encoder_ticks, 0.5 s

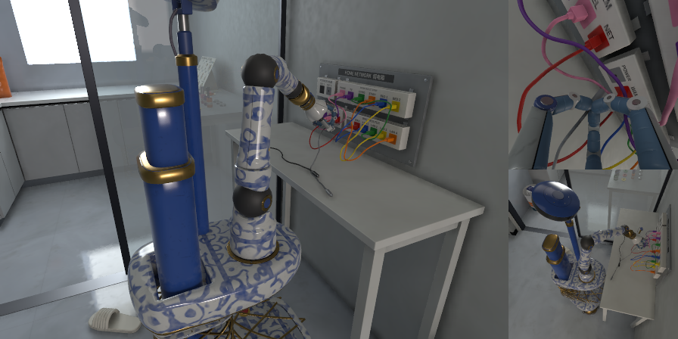R joints -27 3 18 108 -54 42 137, 518 258 117, 77 1 -64, 33 -87 38, 1, tips 0 -9 133, 4 3 130, -9 6 133. Torso joints 262. Base. Camera -255 -726 443, 37 84 -39, 91 -41 -1
1746,2078,2251,3277,1436,2522,3602,1,0,-9,133,4,3,130,-9,6,133,262,0,0,2048

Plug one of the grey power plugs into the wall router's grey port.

1750,2116,2241,3246,1389,2517,3631,0,0,-2,127,-2,-2,125,1,-1,124,262,0,0,2048
